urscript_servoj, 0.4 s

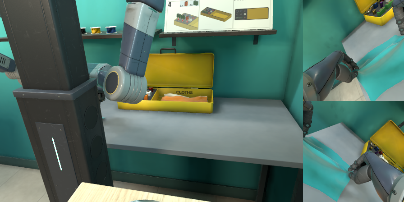R joints 39 -26 -94 82 -59 -62 64, 245 143 76, 2 4 -100, 99 10 2, 0, tips 15 34 124, 24 46 124, 3 44 124, -10 43 56, -22 42 51. L joints -48 -66 34 105 47 -13 -5, 240 350 74, 1 -3 -100, -100 9 -1, 0, tips 15 -36 124, 24 -48 125, 6 -50 125, -10 -43 56, -22 -42 51. Torso joints 661. Base. Camera -551 -370 480, 88 27 -39, 26 -96 -6
servoj([0.6720, -0.4544, -1.6415, 1.4284, -1.0281, -1.0823, 1.1120]) # right
rq_move(255) # right
set_thumb([0.015, 0.034, 0.124]) # right
set_index([0.024, 0.046, 0.124]) # right
set_middle([0.003, 0.044, 0.124]) # right
set_ring([-0.010, 0.043, 0.056]) # right
set_little([-0.022, 0.042, 0.051]) # right
servoj([-0.8424, -1.1583, 0.5897, 1.8411, 0.8143, -0.2350, -0.0829]) # left
rq_move(255) # left
set_thumb([0.015, -0.036, 0.124]) # left
set_index([0.024, -0.048, 0.125]) # left
set_middle([0.006, -0.050, 0.125]) # left
set_ring([-0.010, -0.043, 0.056]) # left
set_little([-0.022, -0.042, 0.051]) # left
set_torso([0.661])
set_base([0.000, 0.000, 0.0000])

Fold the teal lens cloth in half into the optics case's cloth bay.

servoj([0.6700, -0.4619, -1.6427, 1.4571, -1.0240, -1.1001, 1.0867]) # right
set_thumb([0.016, 0.051, 0.118]) # right
set_index([0.021, 0.039, 0.122]) # right
set_middle([0.005, 0.039, 0.121]) # right
set_ring([-0.010, 0.042, 0.056]) # right
servoj([-0.8172, -1.1646, 0.6111, 1.8748, 0.8532, -0.2715, -0.1295]) # left
rq_move(254) # left
set_thumb([0.017, -0.051, 0.119]) # left
set_index([0.021, -0.040, 0.121]) # left
set_middle([0.006, -0.043, 0.121]) # left
set_little([-0.021, -0.041, 0.052]) # left
set_torso([0.659])
set_base([0.000, 0.000, 0.0001])
